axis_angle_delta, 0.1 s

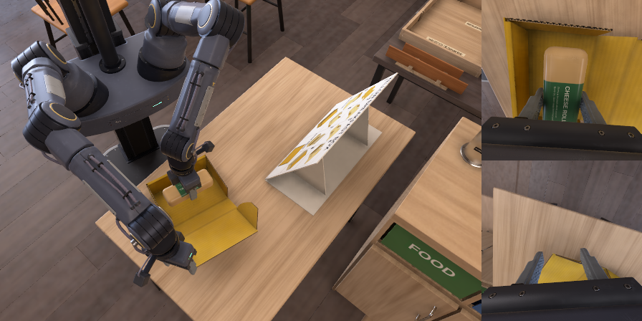R 705 -128 146, 11 9 -99, -79 -60 -14, 60. L 486 3 74, 0 0 -100, 100 -1 0, 56. Base. Camera 1025 -155 1086, -45 29 -85, 54 84 0

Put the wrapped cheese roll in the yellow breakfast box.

right position: 0.0 0.0 0.0; rotation: -0.94 0.33 0.02 0.1
left position: 0.0 0.0 -3.0; rotation: -0.11 -0.14 -0.98 0.6; gripper: 5.0
base: 0.0 0.0 0.0
